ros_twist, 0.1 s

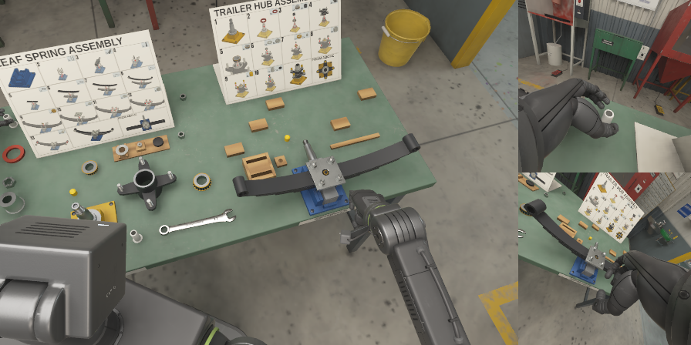R 452 -306 232, 0 1 -100, 90 43 0, 13, tips 14 21 90, 14 58 92, 6 36 62, -8 34 55, -18 33 50. L 440 755 46, 78 -24 -58, -29 -96 0, 36, tips 13 -15 104, 20 -63 106, 5 -63 105, -8 -34 56, -18 -33 50. Base. Camera 78 -211 988, 46 16 -88, 38 -92 3

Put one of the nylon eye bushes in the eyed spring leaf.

right_twist: {linear: {x: 0.000, y: 0.000, z: 0.000}, angular: {x: 0.00, y: 0.00, z: 0.00}}
right_gripper: {position: 0.013}
right_thumb: {thumb_x: 0.000, thumb_y: 0.000, thumb_z: 0.000}
right_index: {index_x: 0.000, index_y: 0.000, index_z: 0.000}
right_middle: {middle_x: 0.000, middle_y: 0.000, middle_z: 0.000}
right_ring: {ring_x: 0.000, ring_y: 0.000, ring_z: 0.000}
right_little: {little_x: 0.000, little_y: 0.000, little_z: 0.000}
left_twist: {linear: {x: -0.001, y: 0.000, z: -0.069}, angular: {x: -0.04, y: -0.02, z: -0.04}}
left_gripper: {position: 0.036}
left_thumb: {thumb_x: 0.000, thumb_y: 0.000, thumb_z: 0.000}
left_index: {index_x: 0.000, index_y: 0.000, index_z: 0.000}
left_middle: {middle_x: 0.000, middle_y: 0.000, middle_z: 0.000}
left_ring: {ring_x: 0.000, ring_y: 0.000, ring_z: 0.000}
left_little: {little_x: 0.000, little_y: 0.000, little_z: 0.000}
cmd_vel: {linear: {x: 0.000, y: 0.000}, angular: {z: 0.00}}
